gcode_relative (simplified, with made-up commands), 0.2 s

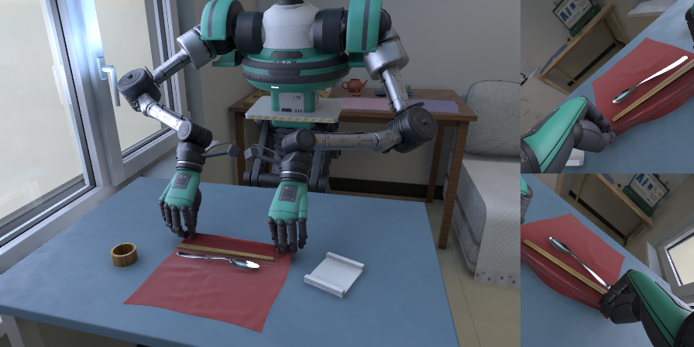R 515 -121 25, -2 1 -100, 100 0 -2, 0, tips 13 41 125, 21 50 125, 4 50 125, -13 47 122, -27 48 109. L 518 90 24, -1 0 -100, -100 -1 1, 0, tips 15 -37 125, 17 -51 125, 4 -48 125, -13 -47 122, -28 -49 109. Base. Camera 1180 264 478, -88 -29 -39, -30 95 -3

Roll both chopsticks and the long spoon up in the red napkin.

T1 G91 G1 X2.9 Y-0.8 Z15.8
T2 G91 G1 X2.0 Y0.2 Z15.7
